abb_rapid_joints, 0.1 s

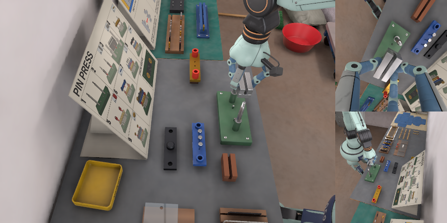R joints 23 4 106 6 59 -46, 381 -155 161, 1 1 -100, 94 35 1, 23, tips 0 -31 146, 6 12 141, -6 12 141. Torso joints 155. Base. Camera 356 408 689, 25 -58 -78, -92 -39 0
MoveAbsJ [23.0,3.5,106.5,5.7,59.3,-46.1], vmax, fine, tool0;
g_MoveTo 22.7;
Set_thumb [0.0,-31.3,146.3];
Set_index [6.3,11.8,140.6];
Set_middle [-6.1,11.8,140.9];
Set_torso [155.0];
Set_base [0.0,0.0,0.0];

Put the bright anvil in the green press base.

MoveAbsJ [22.5,4.1,106.9,5.1,58.4,-44.9], vmax, fine, tool0;
g_MoveTo 7.6;
Set_thumb [0.0,11.7,119.3];
Set_index [1.0,-17.2,127.4];
Set_middle [0.1,-18.2,126.6];
